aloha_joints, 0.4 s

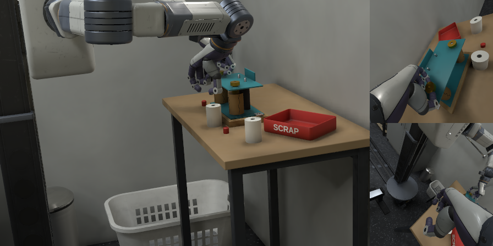R joints 108 83 -113 108 -53 85 87, 372 -358 178, 0 0 -100, -40 92 0, 21, tips 16 21 107, 17 72 107, 6 44 74, -10 40 66, -21 39 59. L joints 106 39 -125 110 61 -34 53, 547 105 117, -1 0 -100, -82 58 1, 13, tips 17 -27 107, 18 -65 108, 7 -45 63, -10 -42 56, -22 -42 51. Torso joints 697. Base. Camera -4 -1795 540, 21 94 -28, 97 -24 -8
[1.843, 0.685, -2.188, 1.913, 1.066, -0.593, 0.928, 0.13, 0.017, -0.027, 0.107, 0.018, -0.065, 0.108, 0.007, -0.045, 0.063, -0.010, -0.042, 0.056, -0.022, -0.042, 0.051, 1.877, 1.450, -1.977, 1.878, -0.919, 1.478, 1.517, 0.22, 0.016, 0.021, 0.107, 0.017, 0.072, 0.107, 0.006, 0.044, 0.074, -0.010, 0.040, 0.066, -0.021, 0.039, 0.059, 0.697, 0.000, 0.000, 0.000]

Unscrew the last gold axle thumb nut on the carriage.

[1.663, 0.579, -1.945, 1.962, 0.852, -1.299, 1.755, 0.00, 0.018, -0.033, 0.105, 0.019, -0.059, 0.105, 0.007, -0.045, 0.062, -0.011, -0.042, 0.057, -0.021, -0.041, 0.052, 1.877, 1.449, -1.976, 1.876, -0.918, 1.479, 1.517, 0.23, 0.016, 0.021, 0.107, 0.016, 0.072, 0.107, 0.006, 0.044, 0.074, -0.010, 0.040, 0.066, -0.021, 0.039, 0.059, 0.696, 0.000, 0.000, 0.000]
